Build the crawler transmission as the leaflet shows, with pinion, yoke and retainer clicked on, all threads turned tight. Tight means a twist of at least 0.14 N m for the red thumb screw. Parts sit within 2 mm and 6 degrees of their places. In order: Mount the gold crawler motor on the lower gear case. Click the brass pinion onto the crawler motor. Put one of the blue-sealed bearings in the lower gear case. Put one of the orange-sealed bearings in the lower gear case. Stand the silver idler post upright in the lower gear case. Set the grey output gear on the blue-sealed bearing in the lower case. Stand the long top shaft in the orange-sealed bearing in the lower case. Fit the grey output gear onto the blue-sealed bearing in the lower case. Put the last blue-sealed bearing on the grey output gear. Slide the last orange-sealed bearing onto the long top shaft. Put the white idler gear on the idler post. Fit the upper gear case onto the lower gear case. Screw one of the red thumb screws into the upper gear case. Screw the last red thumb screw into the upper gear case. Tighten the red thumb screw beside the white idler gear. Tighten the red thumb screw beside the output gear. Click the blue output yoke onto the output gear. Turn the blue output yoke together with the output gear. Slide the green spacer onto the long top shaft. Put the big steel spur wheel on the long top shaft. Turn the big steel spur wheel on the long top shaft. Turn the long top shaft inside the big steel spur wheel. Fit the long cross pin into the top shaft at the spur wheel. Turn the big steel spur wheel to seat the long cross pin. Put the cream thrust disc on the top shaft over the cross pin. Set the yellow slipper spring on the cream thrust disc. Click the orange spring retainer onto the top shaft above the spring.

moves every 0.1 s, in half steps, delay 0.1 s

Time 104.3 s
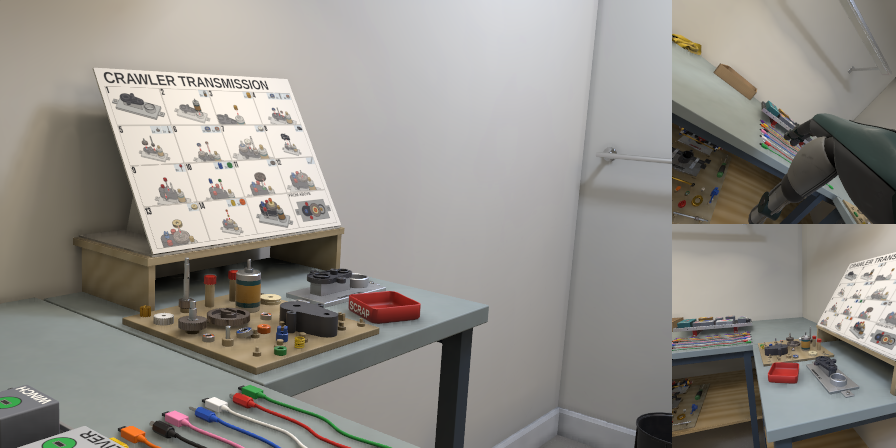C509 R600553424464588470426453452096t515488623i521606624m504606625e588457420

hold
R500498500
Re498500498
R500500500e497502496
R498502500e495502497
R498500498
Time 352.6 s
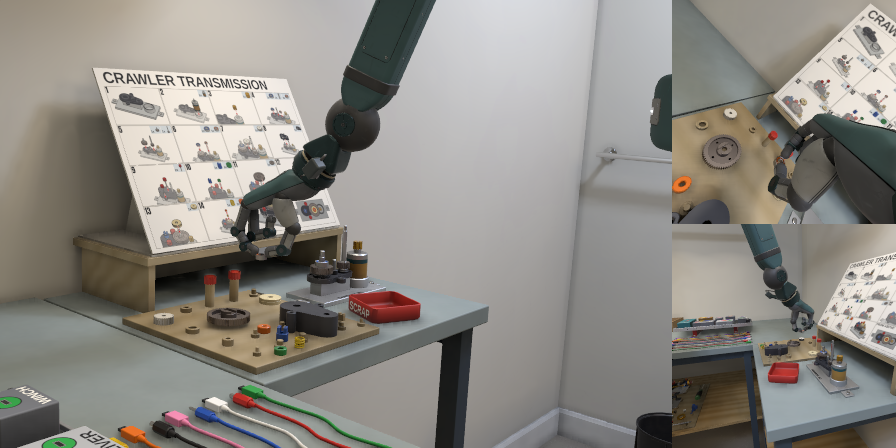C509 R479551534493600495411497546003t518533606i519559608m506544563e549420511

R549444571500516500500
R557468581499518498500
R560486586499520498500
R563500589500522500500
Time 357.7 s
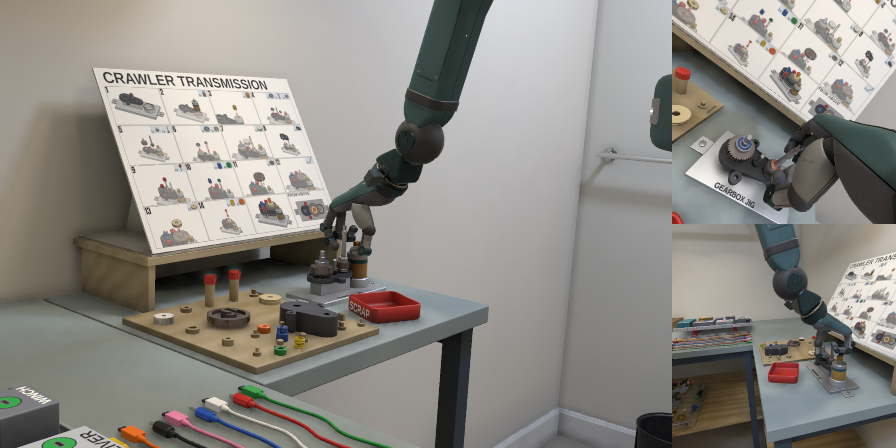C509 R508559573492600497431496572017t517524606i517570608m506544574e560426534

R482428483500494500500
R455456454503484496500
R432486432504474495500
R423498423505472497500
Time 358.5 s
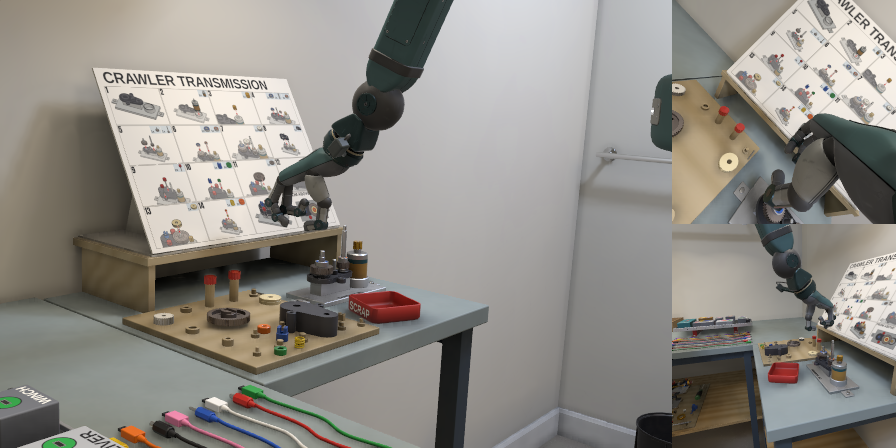C509 R484549550496600500413496549017t517524606i517570608m506544574e552422519

R423506421505474497500
R425508420505474497500
R425510420504476500500
R423518421504476500500
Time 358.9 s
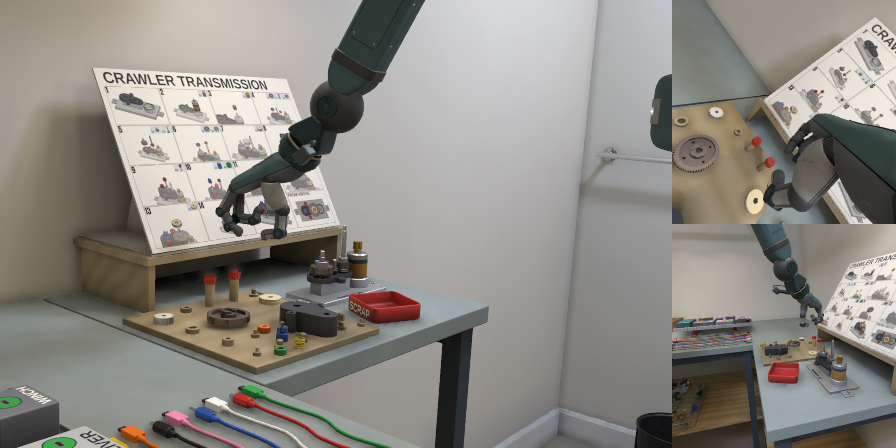C509 R469551535498600503405497532017t517524606i517570608m506544574e546427510

R427528423504478500500
R432540428504478500500
R437550434504480500500
R446556441504484500500
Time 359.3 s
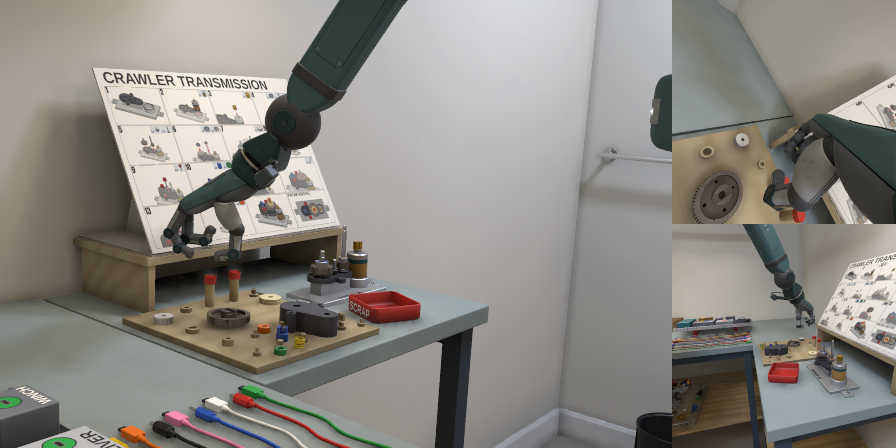C509 R454559521498600506401497517017t517524606i517570608m506544574e539439503

R456552451503486501500
R467542463503490501500
R478528476
R487518484501496502500
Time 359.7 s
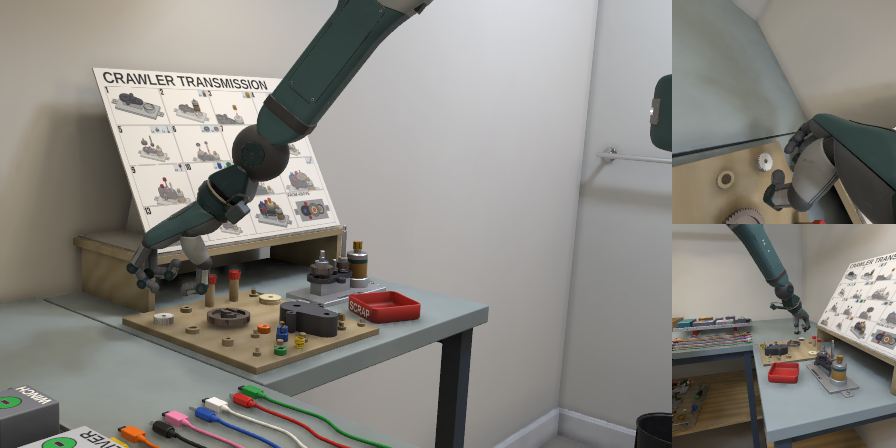C509 R447568513498600508400497509017t517524606i517570608m506544574e536451499

R493510490
hold
hold
hold
hold
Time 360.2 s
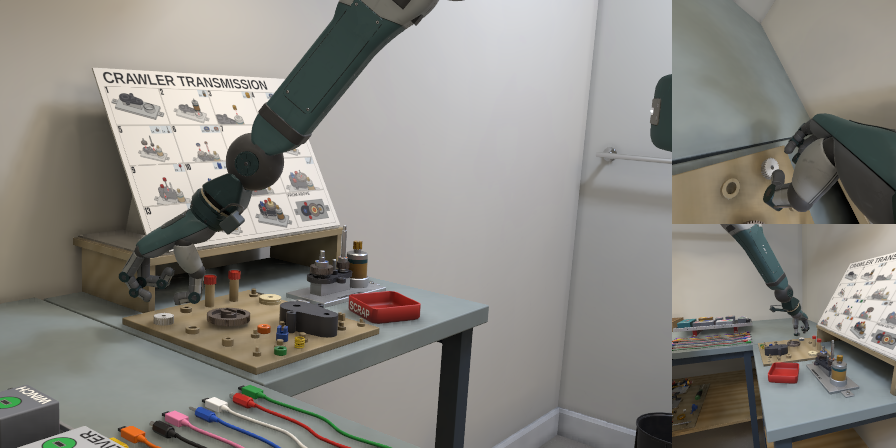C509 R446569512497600508400496508017t517524606i517570608m506544574e536453498

hold
R501514502
R501528502
R501530502
R500520500
R502510499
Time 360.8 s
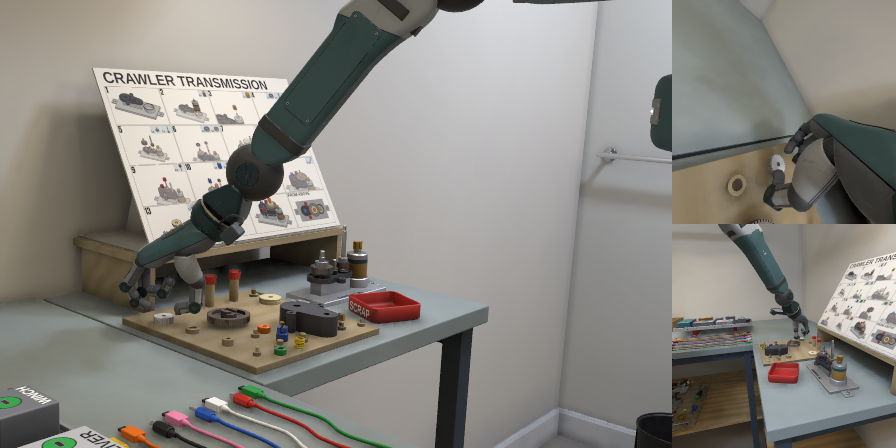C509 R446574512497600508400497508017t517524606i517570608m506544574e536458498

R500504500
hold
R500500500
Rt500505500i501495500
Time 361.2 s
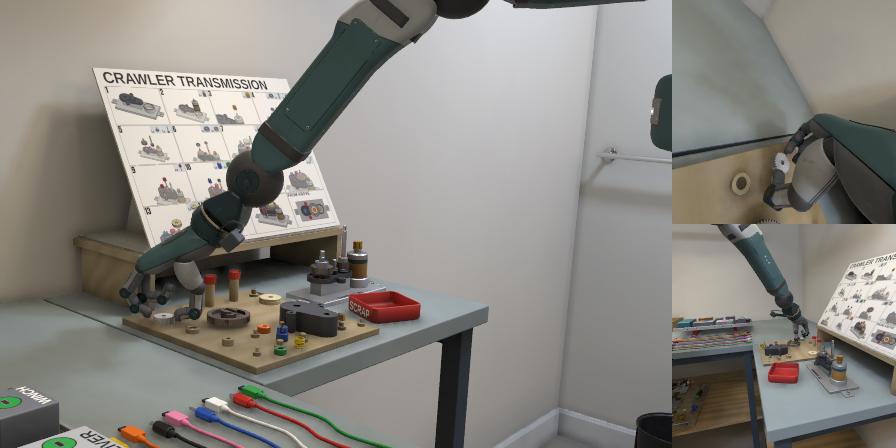C509 R446575512497600508400496508017t517524606i517570608m506544574e536459498

hold
Ri501495500
Rt500502500i500495500
Ri500495500
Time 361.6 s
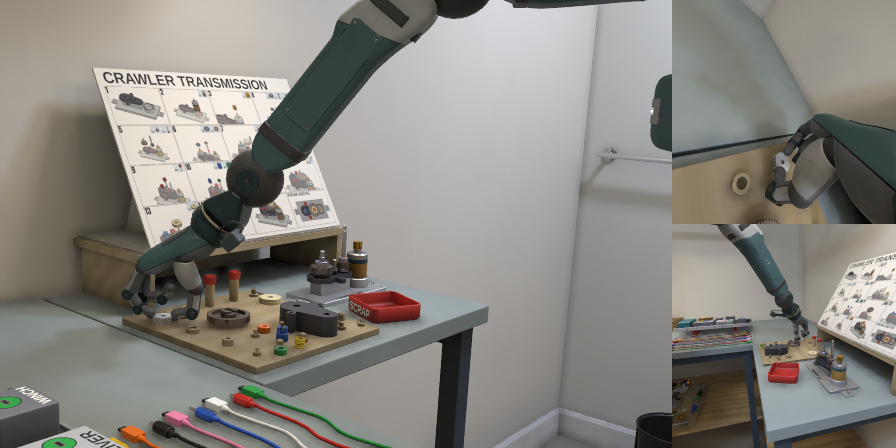C509 R446575512497600508400496508010t517529607i518564608m506544574e536458498

Rt500499499i500498499m500500499
Rt500501498i501497498m500500497
hold
R500498500t501505498i501495498m500500497
R500488500m500500497
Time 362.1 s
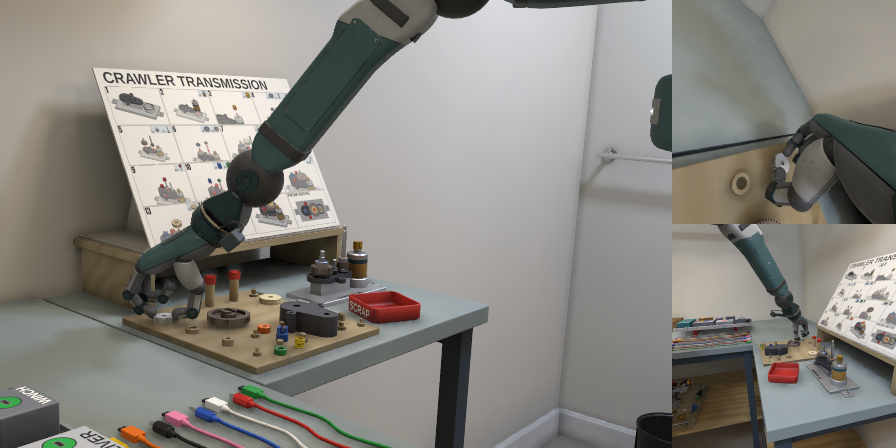C509 R446575512497600508400496508011t517528606i518563608m507544572e536458498

R500478500t500506498i501494498m500500497
R500472500i501493497m500500497
R500476500
R498484501m500500497
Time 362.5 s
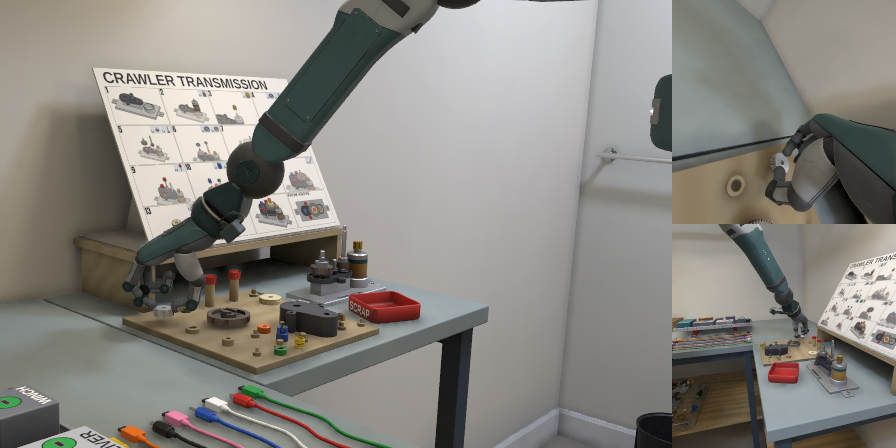C509 R446570512497600508400496508010t518529607i518563608m507544568e536454498

hold
Rm500500497
hold
R502496499
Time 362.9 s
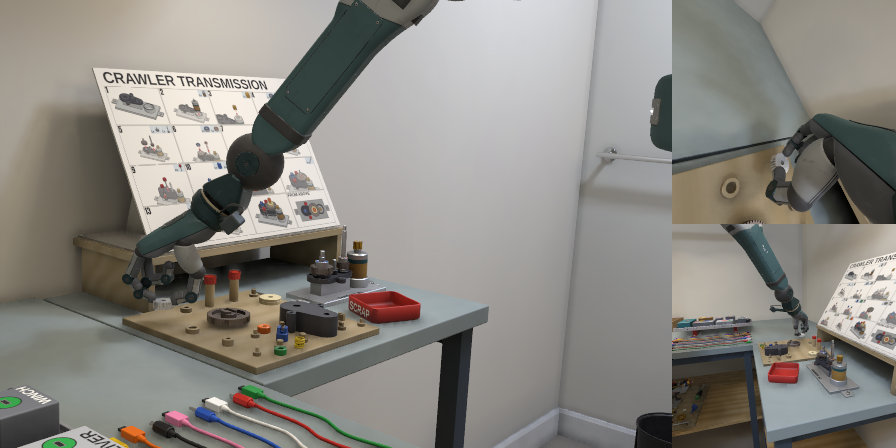C509 R446569512497600508400496508010t518529607i518563608m507544565e536453498

R502478499m500501498
R501456502
R509432513500502500500
R525422525499504498500
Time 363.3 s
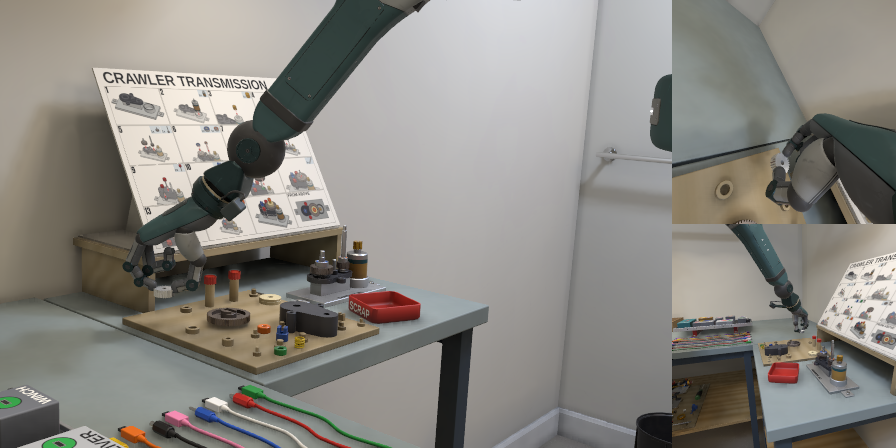C509 R447561513497600508400496509010t518529607i518563608m507545563e537446498

R544430544499508498500
R561450563499512498500
R571472573500516500500
R576486577500516500500
